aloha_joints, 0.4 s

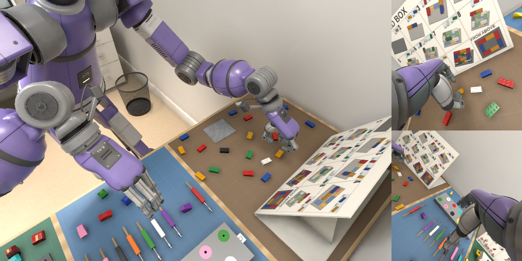R joints 69 62 -34 143 -129 97 -119, 419 -206 225, 0 0 -100, 100 0 0, 96, tips 15 -12 123, 21 106 124, 4 106 125, -13 107 122. L joints 59 17 -16 85 20 -75 6, 621 184 55, -1 0 -100, -99 15 1, 16, tips 17 -25 107, 17 -69 108, 6 -43 74, -10 -40 66. Torso joints 404. Base. Camera 658 -331 655, -37 55 -75, 85 52 -4
[1.035, 0.291, -0.278, 1.489, 0.352, -1.304, 0.108, 0.17, 0.017, -0.025, 0.107, 0.017, -0.069, 0.108, 0.006, -0.043, 0.074, -0.010, -0.040, 0.066, 1.208, 1.084, -0.591, 2.502, -2.255, 1.685, -2.085, 1.00, 0.015, -0.012, 0.123, 0.021, 0.106, 0.124, 0.004, 0.106, 0.125, -0.013, 0.107, 0.122, 0.404, 0.000, 0.000, 0.000]

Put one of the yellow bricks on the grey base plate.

[1.036, 0.292, -0.273, 1.320, 0.373, -1.142, 0.040, 0.17, 0.017, -0.025, 0.107, 0.017, -0.069, 0.107, 0.006, -0.043, 0.073, -0.010, -0.040, 0.066, 1.208, 1.084, -0.592, 2.502, -2.255, 1.685, -2.086, 1.00, 0.015, -0.012, 0.123, 0.021, 0.106, 0.124, 0.004, 0.106, 0.125, -0.013, 0.107, 0.122, 0.404, 0.000, 0.000, 0.000]
